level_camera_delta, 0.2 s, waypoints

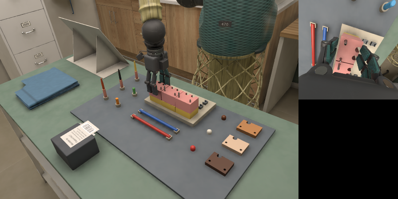R -12 516 811, 0 100 0, 70 0 71, 64. Base. Camera 618, -6 58 81, 100 10 0

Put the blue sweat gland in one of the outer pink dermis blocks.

R500486501 B500500500
